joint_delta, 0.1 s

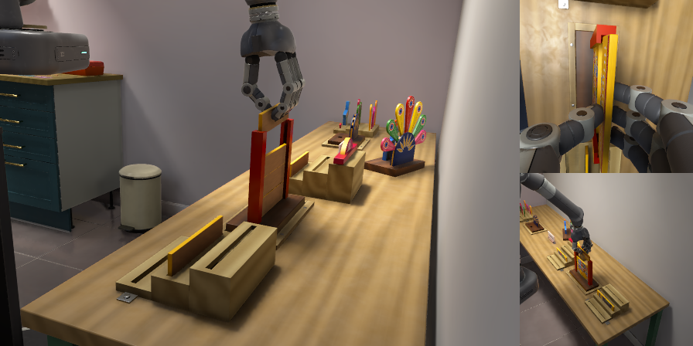R joints -33 35 -42 115 32 41 -24, 596 -12 255, 18 1 -98, 91 -39 16, 2, tips 0 -14 176, 30 12 178, 0 12 178, -30 12 178. Torso joints 862. Base. Camera 527 -975 386, 5 96 -28, 100 -3 6

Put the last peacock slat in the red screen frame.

R489518495494494495516498t500523488i500488495m500486494r500488495 B500500500
